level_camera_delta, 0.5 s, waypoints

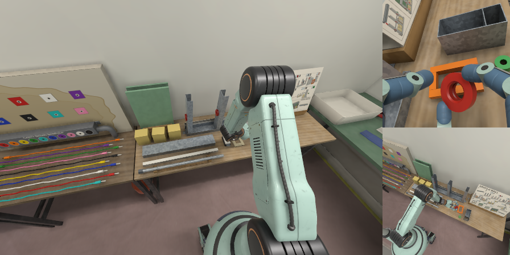R 377 657 521, 75 50 42, -4 68 -73, 40, tips 0 -24 145, 28 12 146, -27 12 146. Base. Head -12 50. Camera 759, 0 77 64, 100 0 0

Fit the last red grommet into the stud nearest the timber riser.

R466474556463436451485t500500500i491499498m508498498 B500500500
